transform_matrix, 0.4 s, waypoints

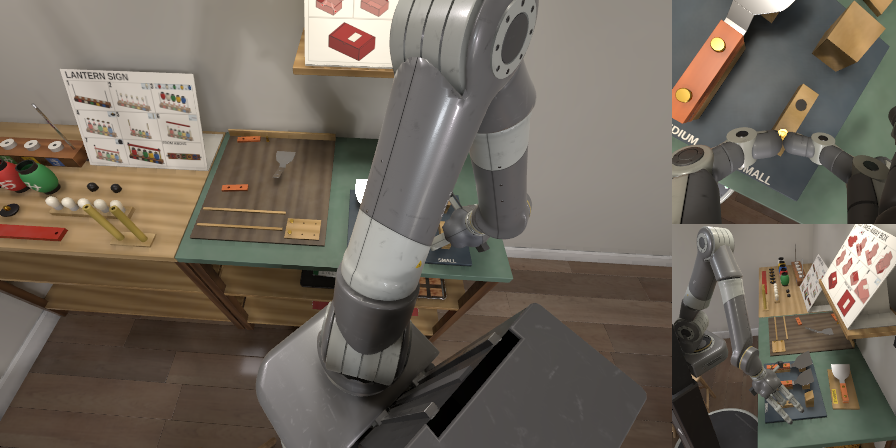R 143 -417 48, 31 -22 -93, -23 -96 16, 0, tips 0 -14 158, 30 110 168, 0 9 160, -30 110 168. Base. Head -40 56. Camera -5 111 771, 43 -36 -83, -64 -77 0
matrix: 0.923 -0.232 0.306 0.143 -0.167 -0.960 -0.224 -0.417 0.346 0.156 -0.925 0.048; gripper: 0.000; thumb: 0.000 -0.014 0.158; index: 0.030 0.110 0.168; middle: 0.000 0.009 0.160; ring: -0.030 0.110 0.168
base: 0.000 0.000 0.000
head: -0.690 0.974

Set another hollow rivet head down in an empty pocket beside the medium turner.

matrix: 0.915 -0.232 0.330 0.141 -0.195 -0.971 -0.140 -0.418 0.352 0.064 -0.934 0.046; thumb: 0.000 -0.012 0.157; middle: 0.000 0.007 0.159
